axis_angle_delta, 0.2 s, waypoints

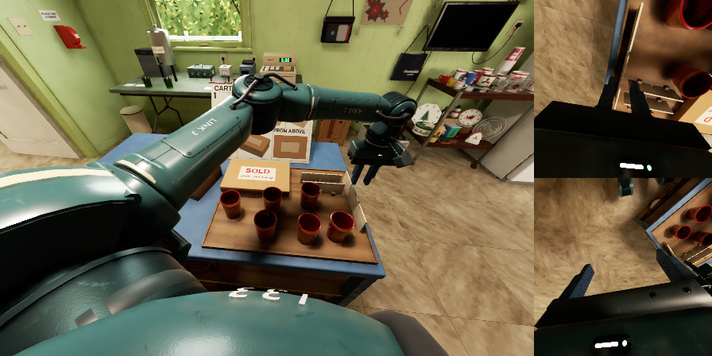R 360 -209 357, 0 0 -100, 0 100 0, 110. L 571 40 111, 0 -1 -100, -51 86 -1, 26. Base. Head 35 42. Camera 98 48 470, 61 42 -67, 57 -82 0

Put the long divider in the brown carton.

right position: 0.0 0.0 0.0
left position: -0.4 -0.2 -3.1; rotation: 0.75 0.65 -0.10 0.4
base: -0.1 0.0 0.0
head: -0.4 -0.1
